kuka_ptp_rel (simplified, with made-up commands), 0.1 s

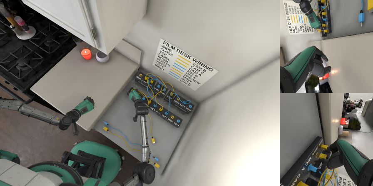R joints 40 42 -33 87 60 -45 -75, 651 -244 69, 71 -22 -67, 25 97 -6, 7, tips 18 31 124, 16 61 125, 7 45 63, -10 44 56, -22 42 50. L joints 113 31 -121 128 27 -70 47, 476 47 134, 61 43 -67, -58 82 0, 10, tips 15 -29 124, 15 -64 126, 6 -44 74, -10 -40 66, -21 -39 59. Torso joints 289. Base. Camera 285 -280 1028, 36 2 -93, 27 -96 8

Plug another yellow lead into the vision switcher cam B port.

R: PTP_REL {A1 -0.48, A2 -0.04, A3 0.39, A4 -0.28, A5 1.26, A6 0.91, A7 -0.86}
R: GRIP(0.0)
L: GRIP(9.5)
